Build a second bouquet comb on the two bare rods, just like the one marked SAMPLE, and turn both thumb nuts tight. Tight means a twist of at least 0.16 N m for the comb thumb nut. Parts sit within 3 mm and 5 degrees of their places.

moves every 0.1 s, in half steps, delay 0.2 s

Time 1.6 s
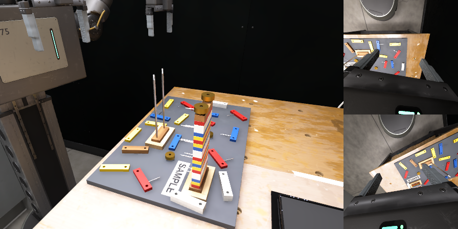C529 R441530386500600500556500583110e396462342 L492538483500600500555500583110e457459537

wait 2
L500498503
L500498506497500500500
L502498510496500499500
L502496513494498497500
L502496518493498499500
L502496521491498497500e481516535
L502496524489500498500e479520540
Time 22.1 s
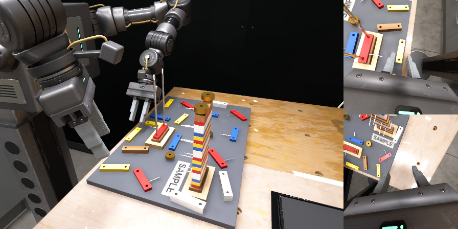C529 R475561331529595507525500403060e410493285 L473599415477578441407500537030e511518508

L500522500
L501534499
L501538499
L501530499
L500518500500500500480
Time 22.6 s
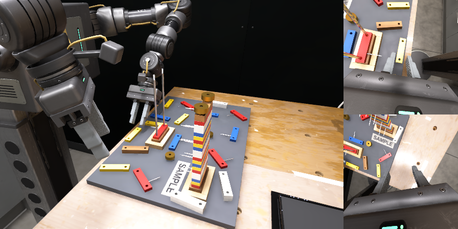C529 R475561331529595507525500403060e410493285 L473604415477578441407500537030e511523508

L500508500
hold
hold
hold
hold
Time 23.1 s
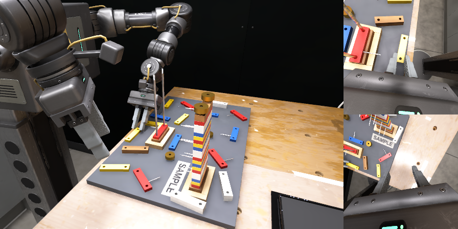C529 R475561331529595507525500403060e410493285 L473607415477578441407500537020e511525507

L500498500
L500492500
L500480500
L500462500
L501442501503500500500e493438496
L507420501507502498500e487406491
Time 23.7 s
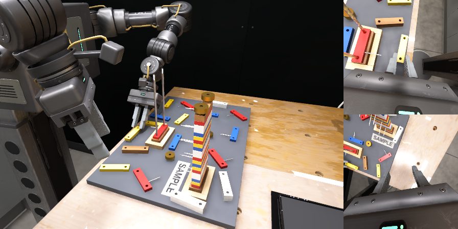C529 R475561331529595507525500403060e410493285 L473602415477578441407500537020e511522508

L516402501513504495500
L525388499510504495500
L535376500508502497500
L544374503500500500500e462412541
L547372505494498503500e461428551
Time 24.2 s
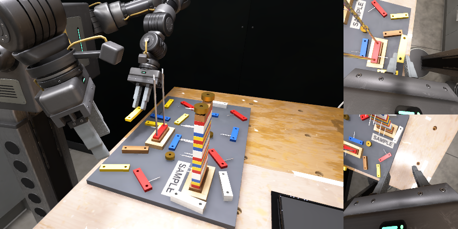C529 R475561331529595507525500403060e410493285 L479577415478582447408500538020e506499508

L544382505490496505500e465448555
L538390503490496505500
L531408502493496502500
L527426500496496502500
L517452499
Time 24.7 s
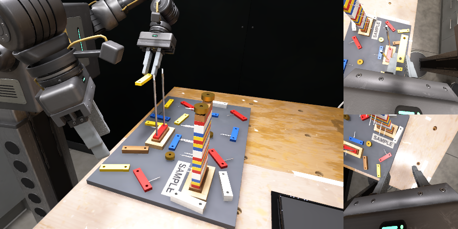C529 R475561331529595507525500403060e410493285 L487553416478578442407500536020e498486519

L510472501
L504486501
hold
L500498500
hold
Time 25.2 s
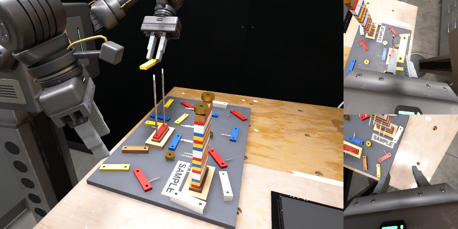C529 R475561331529595507525500403060e410493285 L490546416478578441406500535020e496483521

hold
L508500494
L515502490500498500500
L521504484
L522506482
L522506482
L521508484500498500500
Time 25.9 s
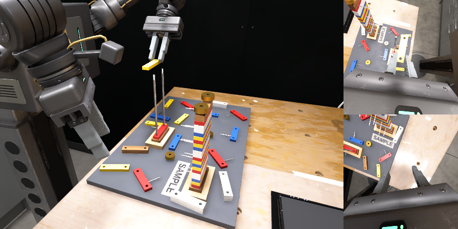C529 R475561331529595507525500403060e410493285 L492546414478578441406500534020e497484518

L515506487
L510506493
L504504496
L500506500
L499508501
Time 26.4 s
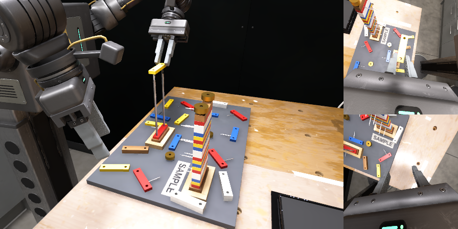C529 R475561331529595507525500403060e410493285 L496548411479578441406500533020e499485515

L499510501
L500508500
hold
hold
hold
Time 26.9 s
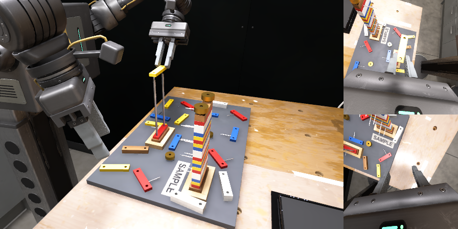C529 R475561331529595507525500403060e410493285 L496550411479578441406500533020e499486515

L500520500
L500544500e510518495
L500574500e518534492
L501588501e522544491
L499598501
L500598500
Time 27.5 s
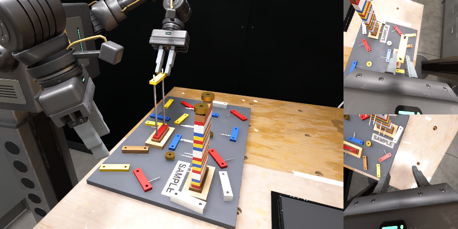C529 R475561331529595507525500403060e410493285 L496559411479578441406500533020e502491513

L500598500
L501598501
L500598500
L500594500e518562487
L500580500e514552488
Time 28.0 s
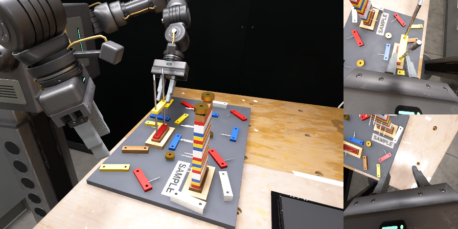C529 R475561331529595507525500403060e410493285 L496583411479578441406500534020e508507510

L500560500e510540493
L500536500e506524497
L501518501
L501506501
hold
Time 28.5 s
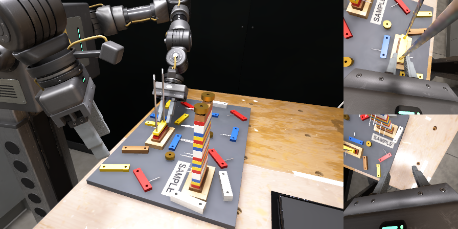C529 R475561331529595507525500403060e410493285 L496598411479578441406500533020e510515508

L500500500
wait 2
L500500500499500499514
L500500500499500499510
L500500500500500500500
hold
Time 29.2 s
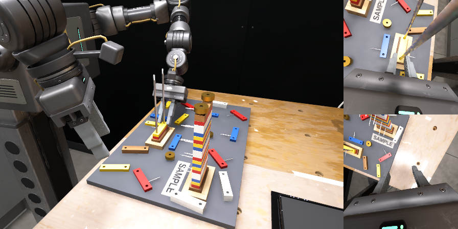C529 R475561331529595507525500403060e410493285 L496598411479578441406500533030e510516508

L502498504
L503494514
L508486529
L515478549
L505484571500504500500
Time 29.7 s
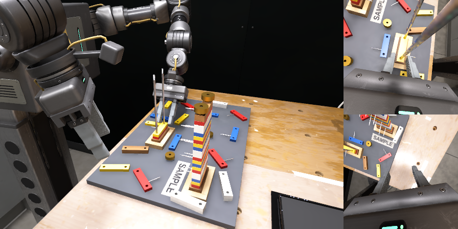C529 R475561331529595507525500403060e410493285 L497598412479578441406500533030e510515511

L486498591499508501500
L468512596499512501540e476502584
L465516588500512500540
L470514565501510499540
L479512543501506499540
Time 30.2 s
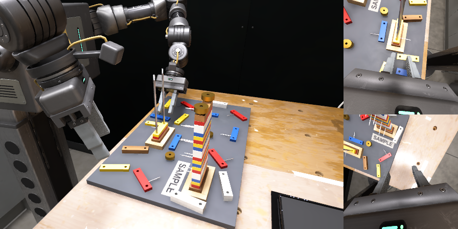C529 R475561331529595507525500403060e410494285 L495597430476577441408500538030e505514529

L487508523501504501540
hold
L497502503
hold
hold
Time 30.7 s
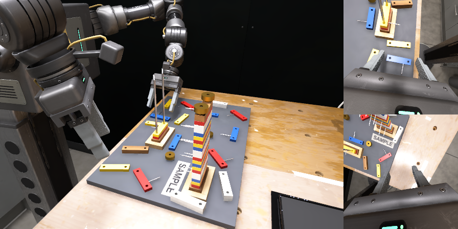C529 R475561331529595507525500403060e410493285 L491599438474578443409500542089e504515534

L500510500
L501522501
L501536501
L500540500
L500532500
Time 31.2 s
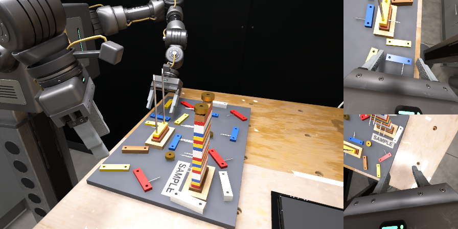C529 R475561331529595507525500403060e410493285 L491603438473578443409500542089e504517533

L500518500499500499479
L500506500
hold
hold
hold
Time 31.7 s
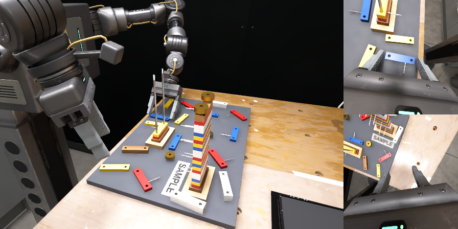C529 R475561331529595507525500403060e410493285 L491607438474578443409500542079e505521533

hold
L500498500
L500490500
L500478500
L501456496500494500500e494462503
L501434487500484500500e490452505
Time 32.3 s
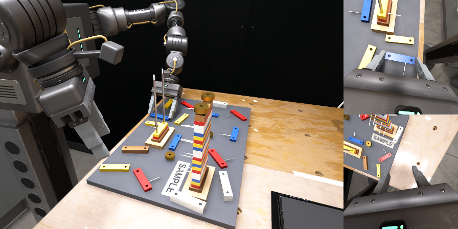C529 R475561331529595507525500403060e410493285 L491605438474578443409500542079e505520533

L502408472500466500500e487438502
L501390455500446500500e487428493
L499372439497428500500e486400462
L498370432497416500500e482368423
L493376431497412500500e467338379
